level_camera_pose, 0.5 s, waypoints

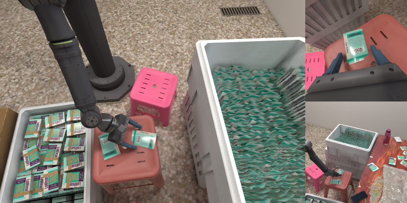R -72 727 212, 69 71 -14, -20 0 -98, 86. Camera 1193, 0 88 47, 100 0 0
R482682303569571486480500402086

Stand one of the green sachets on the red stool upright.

R482682303569571486480500402050
